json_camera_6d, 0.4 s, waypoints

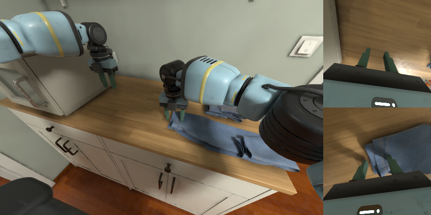R 59 47 489, 10 79 60, 95 11 -30, 55. L -254 -109 527, -1 78 62, 95 19 -23, 39. Base. Camera 1245, 0 -78 -63
{"right": {"position": [0.059, 0.047, 0.489], "rotation": [0.309, -0.600, 0.738, 0.946, 0.113, -0.305], "gripper": 0.055}, "left": {"position": [-0.254, -0.109, 0.527], "rotation": [0.298, -0.594, 0.747, 0.955, 0.191, -0.228], "gripper": 0.039}, "base": [0.000, 0.000, 0.000]}

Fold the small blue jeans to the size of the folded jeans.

{"right": {"position": [0.059, 0.051, 0.493], "rotation": [0.309, -0.601, 0.737, 0.946, 0.113, -0.305], "gripper": 0.055}, "left": {"position": [-0.254, -0.109, 0.527], "rotation": [0.298, -0.594, 0.747, 0.955, 0.191, -0.228], "gripper": 0.039}, "base": [0.000, 0.000, 0.000]}
